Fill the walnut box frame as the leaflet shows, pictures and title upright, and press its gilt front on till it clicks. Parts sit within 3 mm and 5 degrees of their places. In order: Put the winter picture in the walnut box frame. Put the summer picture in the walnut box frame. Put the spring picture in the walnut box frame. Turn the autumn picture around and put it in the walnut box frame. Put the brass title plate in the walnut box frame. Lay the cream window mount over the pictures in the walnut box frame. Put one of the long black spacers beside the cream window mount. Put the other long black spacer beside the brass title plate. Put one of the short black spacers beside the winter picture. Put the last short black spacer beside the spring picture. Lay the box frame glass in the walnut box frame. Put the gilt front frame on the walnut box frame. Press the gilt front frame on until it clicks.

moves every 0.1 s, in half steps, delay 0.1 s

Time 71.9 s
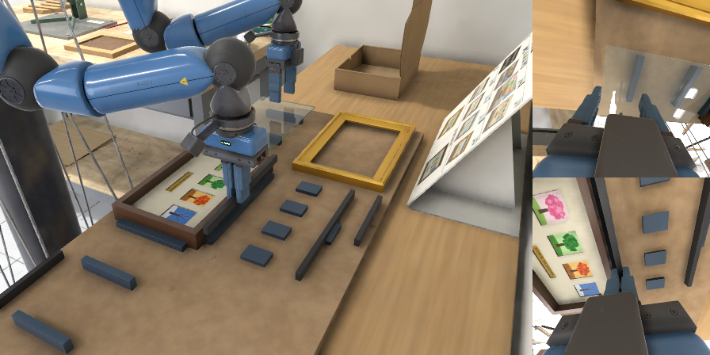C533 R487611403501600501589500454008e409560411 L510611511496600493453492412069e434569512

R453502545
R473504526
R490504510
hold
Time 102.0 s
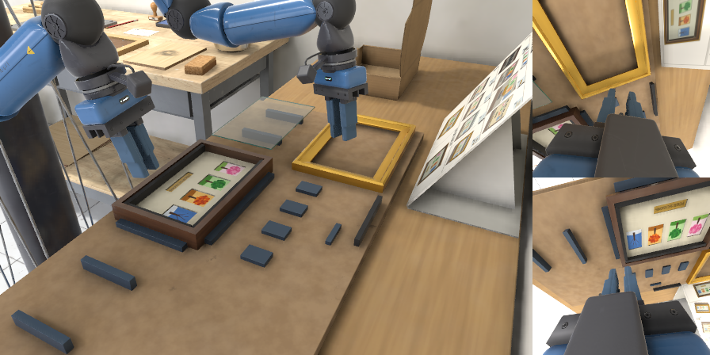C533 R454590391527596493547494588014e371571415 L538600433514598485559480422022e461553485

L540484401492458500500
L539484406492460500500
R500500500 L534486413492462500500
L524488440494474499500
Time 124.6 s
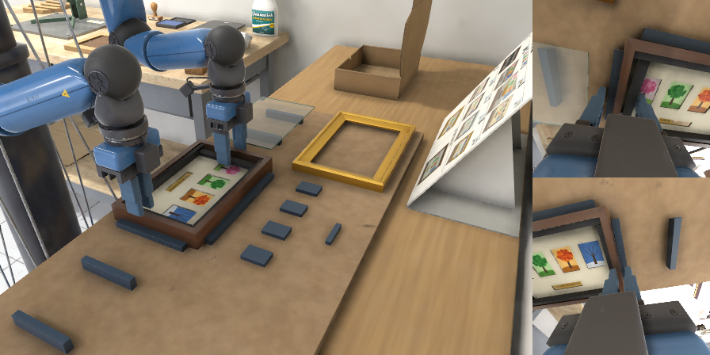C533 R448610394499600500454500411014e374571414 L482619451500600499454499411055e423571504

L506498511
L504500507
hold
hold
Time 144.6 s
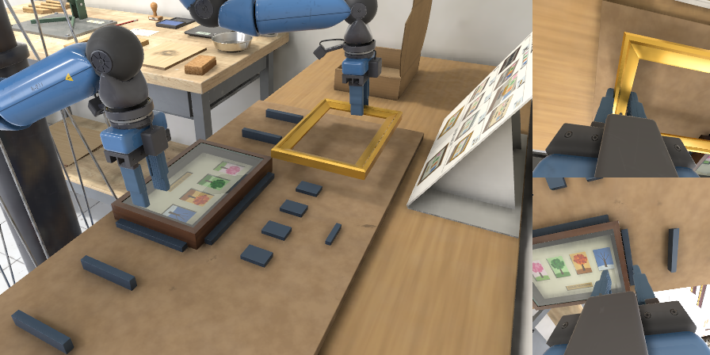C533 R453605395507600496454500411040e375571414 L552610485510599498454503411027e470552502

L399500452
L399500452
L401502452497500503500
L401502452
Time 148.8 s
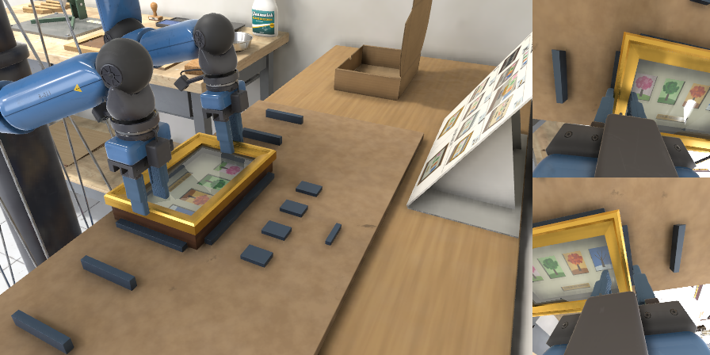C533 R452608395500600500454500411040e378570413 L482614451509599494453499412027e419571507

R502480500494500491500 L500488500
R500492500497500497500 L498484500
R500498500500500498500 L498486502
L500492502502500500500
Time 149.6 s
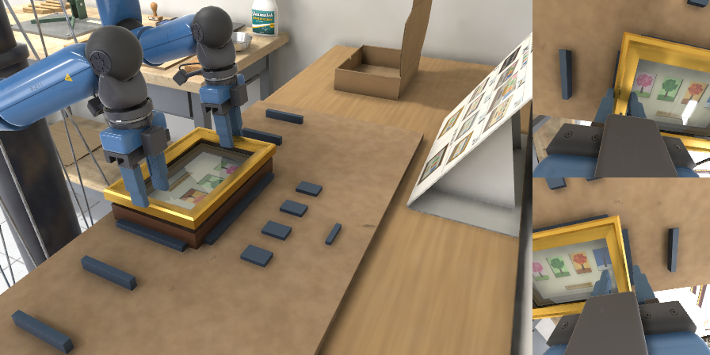C533 R453605395507600496454500411040e375571414 L482611452511599495453500412027e419571508

hold
L500498498
hold
hold
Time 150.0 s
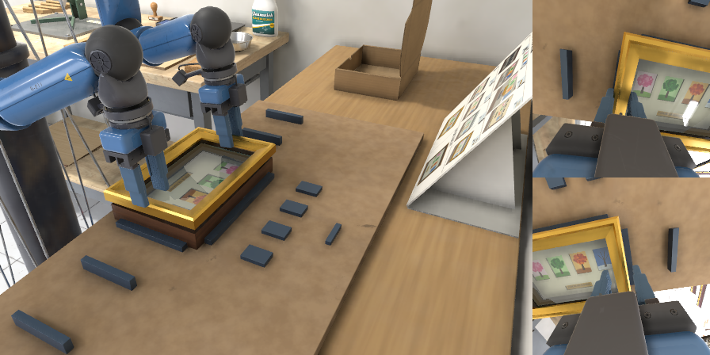C533 R453605395507600496454500411040e375571414 L482611452511599495453501412027e419571508

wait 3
L500504498
L500508498
L500506500
R498502500500500502500 L500504500
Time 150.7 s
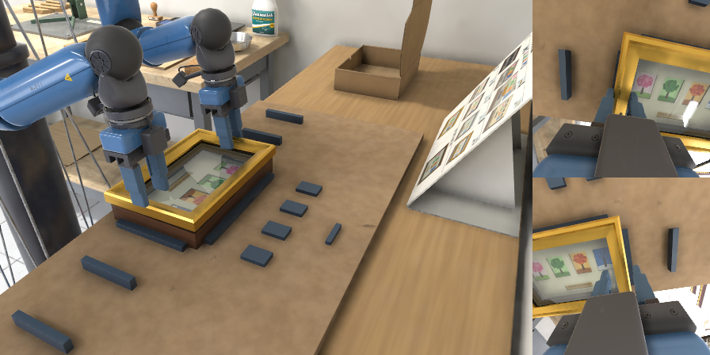C533 R453605395507600496454500411040e375571414 L482612452511599495453501412027e419571508

R498508500503500505500 L501502496
R498512500504500507500 L502500491
R498514498504500507500 L502502491500498502500
R498512498503500505500
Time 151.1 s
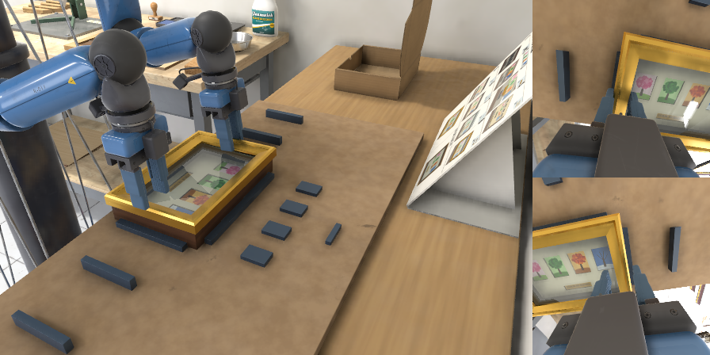C533 R453606395504600498454500411040e376571414 L482613451511599495453501412027e419571507

R498508500503500503500 L500502498500500502500
R498504500501500504500 L500502500
R500502500 L500502500500498500500
R500500500500500500500 L498502502
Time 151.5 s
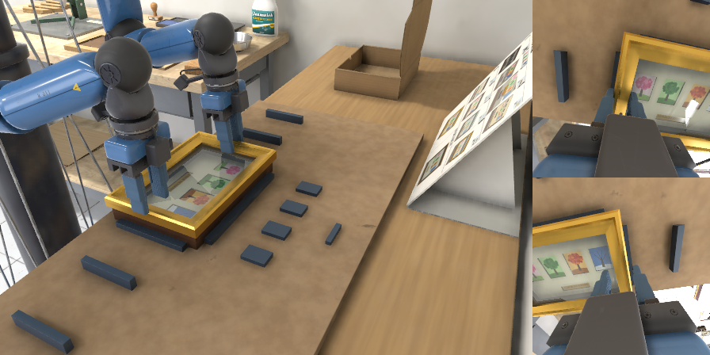C533 R452608395500600500454500411040e378570413 L482613450509600497453501412027e420571506

R500500500
hold
hold
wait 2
R500504500
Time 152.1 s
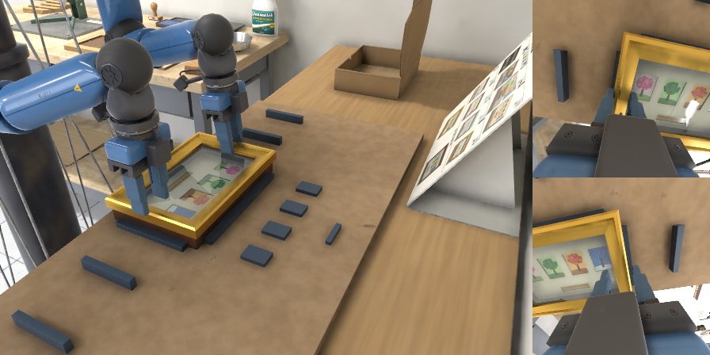C533 R452608395500600500454500411040e378570413 L482614451509599497454502411027e420571507

R500510500
R500520500
R500526500
R500520500
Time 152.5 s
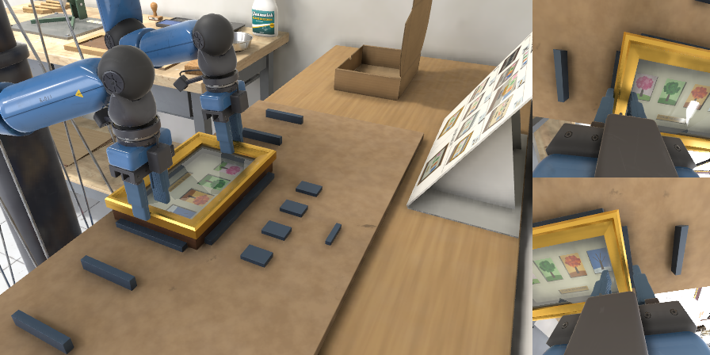C533 R453612394500600500454500411040e377571413 L482614451509600497454502411027e420571507

R500508500
R500502500
hold
R500500500500500500468
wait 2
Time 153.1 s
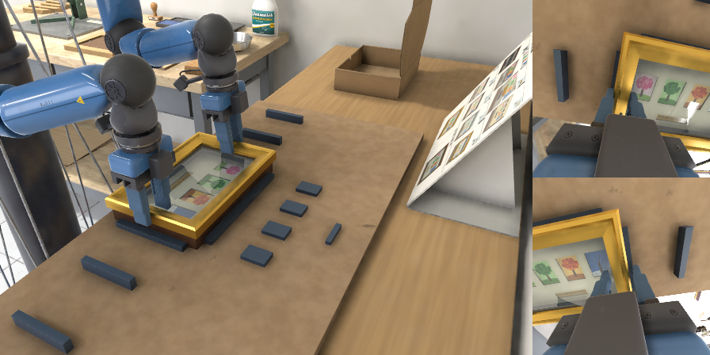C533 R453614394500600500454500411040e377571413 L482614451509599497454502411027e420571507

hold
hold
hold
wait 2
R500502500 L500502500
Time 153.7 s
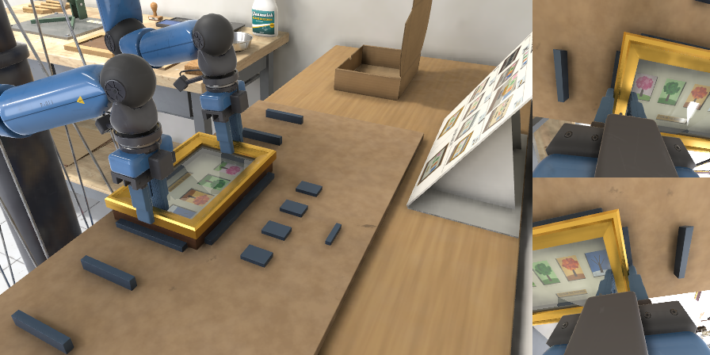C533 R453614394500600500454500411027e377571413 L482614451509599497454502411027e420571507

R500504500 L500504500
R500506500 L500506500
R500510500 L500512500
R500512500 L500514500
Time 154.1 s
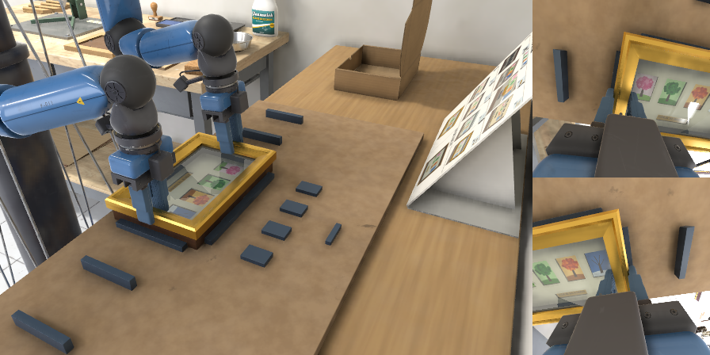C533 R453614394500600500454500411027e377571413 L482614451510599497454502411027e420571507

R500512500 L500514500
hold
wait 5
R500508500 L500510500
R500502500 L500504500
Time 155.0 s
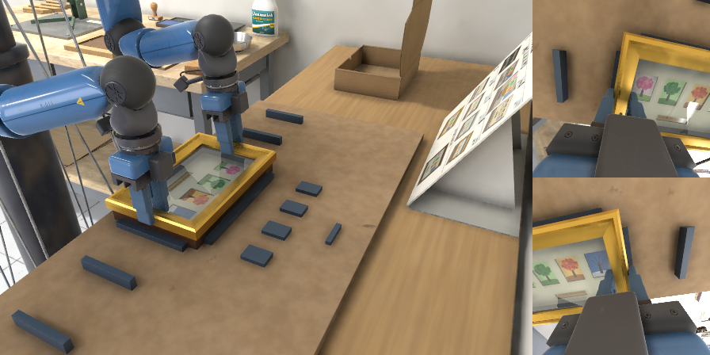C533 R453614394500600500454500411027e377571413 L482614451509600496454501411027e420571506

R500496500 L500498500
R500492500 L500494500
hold
hold
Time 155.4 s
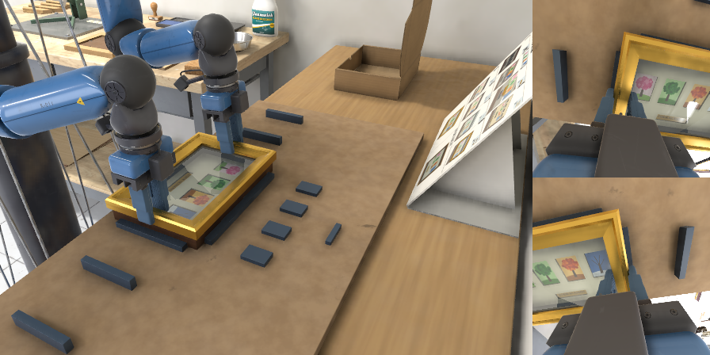C533 R453614394500600500454500411027e377571413 L482614451509600496454501411027e420571507

hold
hold
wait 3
R498500500 L500502500
R498502500500500500517 L500504500502500498517
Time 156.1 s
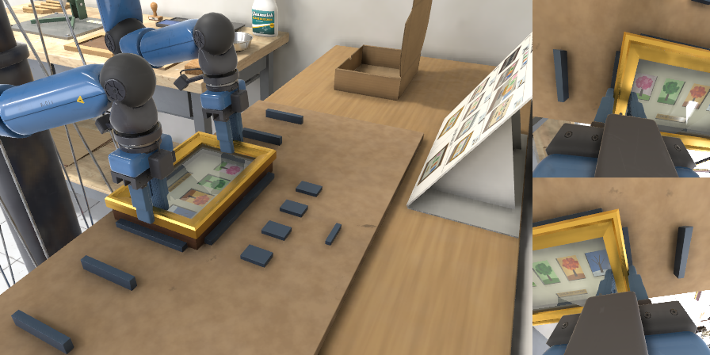C533 R453613394500600500454500411027e377571413 L482613451509600496454501411027e420571507

R500502502
L500502502
hold
L500500500502500500500
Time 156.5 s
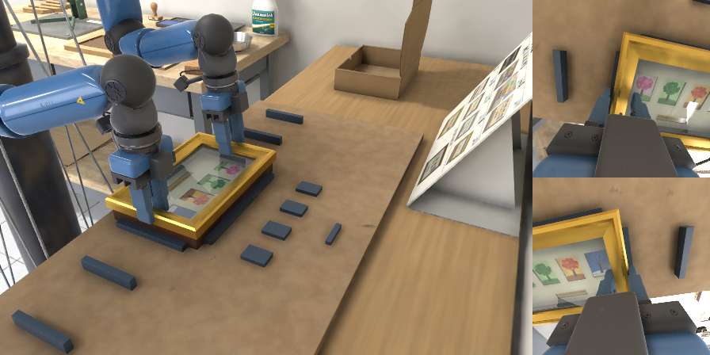C533 R453614395500600500454500411033e377571413 L482614451510599496454501411044e420571507

hold
L500498500
R500488500 L500488500
R500476498 L500478500
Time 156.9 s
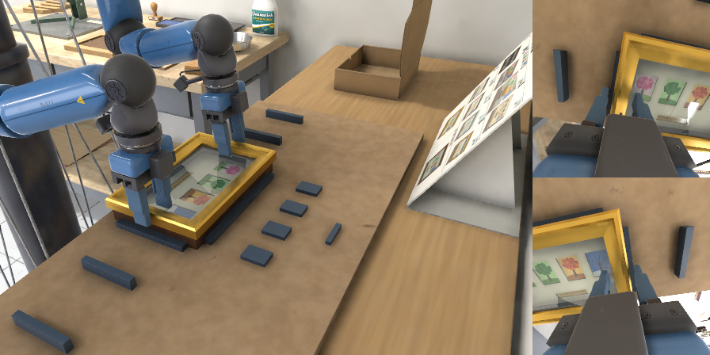C533 R453614395500600500454500411044e377571413 L482614451510599497454502411044e420571507

R497470497 L503470503
R494468491499500496500 L506466509499500496500
R483466471496500491500 L515466532496500491500
R470464449493500485500 L526464554490500484500
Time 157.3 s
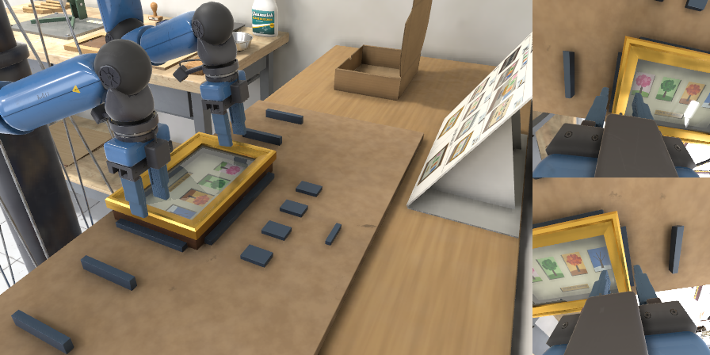C533 R452608394501600499454500411044e377571413 L483608452511599497454502411044e420571506

R460456429489502478500 L537454574487500478500
R456450420486500474500 L543448585488500474500
R459454425485500477500 L540452579491500475500
R466462438488500482500 L534462562491500479500
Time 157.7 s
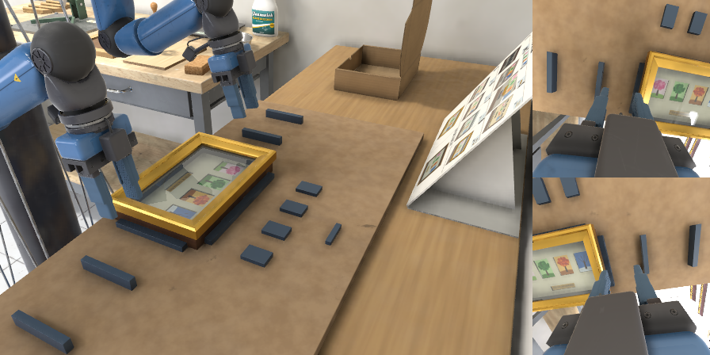C533 R444598379517598492454501411044e368571415 L491598466526596488454501411044e413572513

R479476462494500489500 L523478538495500487500
R492492481497500495500 L512492516
R501498494 L505498503500498498500
hold
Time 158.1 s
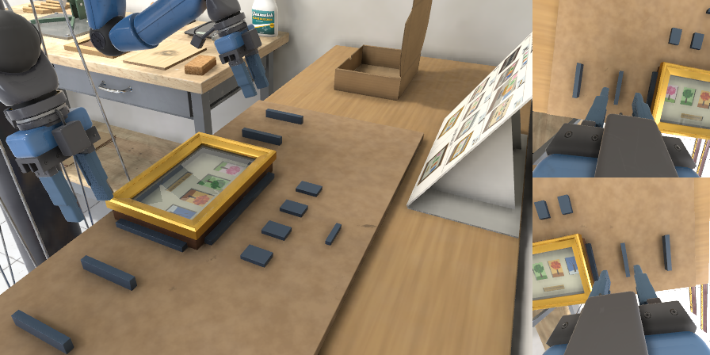C533 R439593370526596487454500411044e363572417 L496593476535592484454502411044e408571514

L500500500500500500500
hold
hold
hold
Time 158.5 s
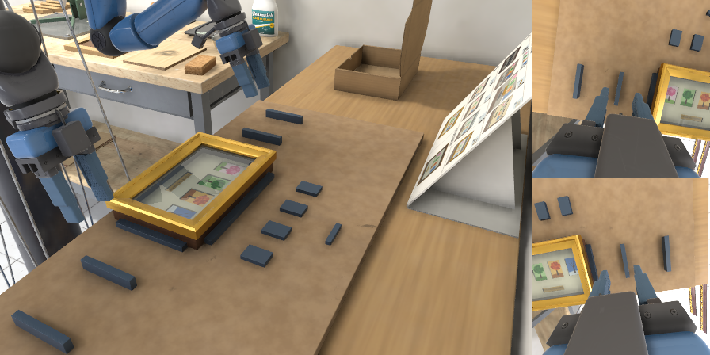C533 R439593370526596486454500411044e363572417 L496593476535592484454502411044e408571514

R504504507500500502497 L494502493501500504497
R510506518503500505500 L487506480504500509500
R524514542507502513500 L478514458508500519500
R535520564511502520500 L467522435512500526500
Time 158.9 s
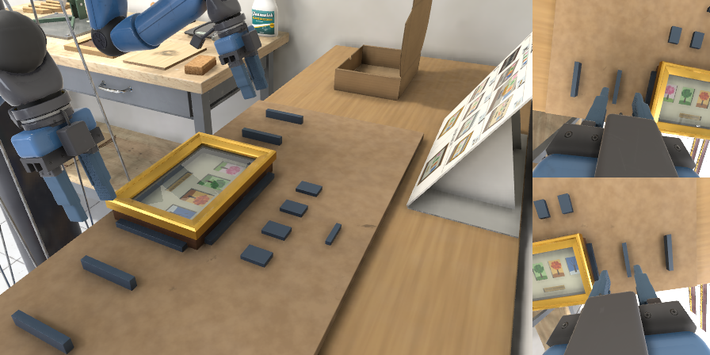C533 R440593372524596487454500411044e364572416 L495593474533593485454502411044e410571514

R541526575511500522500 L461526425515500532500
R543530576511500522500 L459528423514500534500
R537538568513500520500 L463536432511500530500
R526544552512500518500 L470544447509502525500
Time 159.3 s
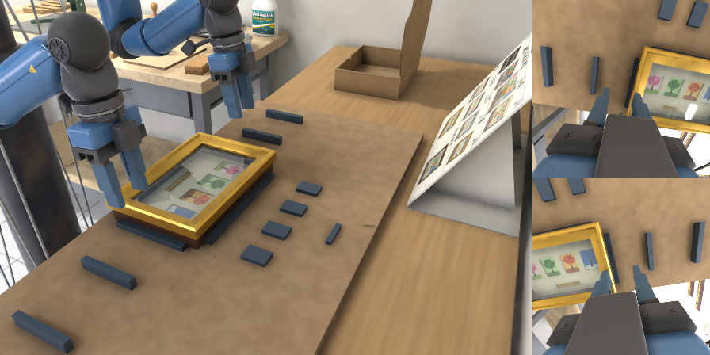C533 R449599387509599494453499412041e373571413 L487599458511599495454501411041e421571506

R513544530506500511500 L481542471505502513500
R505536511503500503500 L492534492501500504500
R499522504 L496520499
L498508500
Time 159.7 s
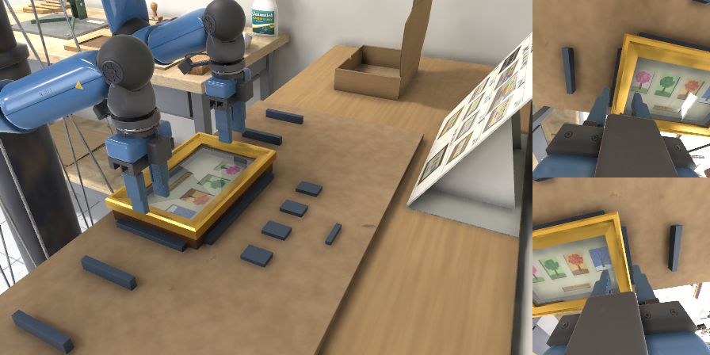C533 R453608394499600499453499412041e378570413 L482608451500600500453500411041e425570502

R500500500
hold
hold
hold
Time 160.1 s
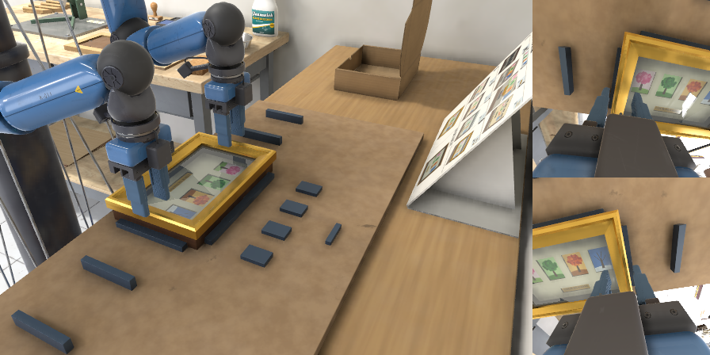C533 R453609395500600500453500412041e378570413 L482609451500600500454500411041e424571503

hold
R500504500 L500504498
R500510500500498500500 L502510498500500502500
R500518500 L502518498
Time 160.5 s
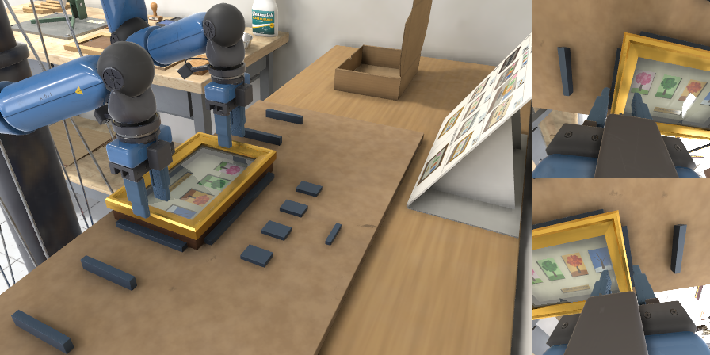C533 R453610395500600500453500412041e378570413 L482610451500600500454500411041e424571503

R502522500 L500522498
R500516500 L500518500
R500508500 L500508500
L498502500
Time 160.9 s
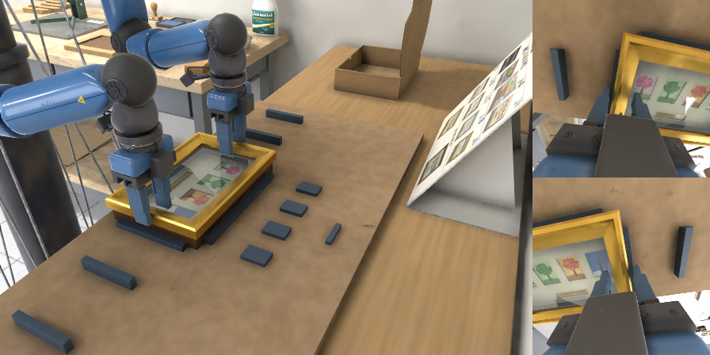C533 R453614395500600500454500411041e377571413 L482614451499600500454500411041e424571503

hold
L500500500
R500498500500500500468 L500500500500500500468
hold
hold
